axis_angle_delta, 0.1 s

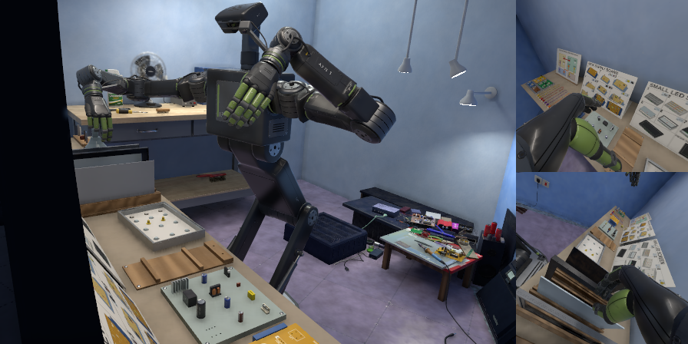R 413 -300 220, 0 0 -100, 25 97 0, 13, tips 15 33 124, 24 61 126, 6 61 125, -10 40 66, -21 39 60. L 438 328 388, 35 -42 -84, -76 -65 1, 96, tips 15 12 123, 21 -106 124, 4 -106 125, -13 -107 122, -28 -104 102. Base. Camera 1064 946 513, -73 -62 -29, -66 75 5

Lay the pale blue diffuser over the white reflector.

right position: 0.0 0.0 -0.6; rotation: 0.97 -0.18 0.14 3.7; gripper: 1.3; thumb: 0.0 0.0 0.0; index: 0.0 0.0 0.0; middle: 0.0 0.0 0.0; ring: 0.0 0.0 0.0; little: 0.0 0.0 0.0
left position: 0.0 0.0 0.0; rotation: -0.79 -0.54 0.28 0.1
base: 0.0 0.0 0.0
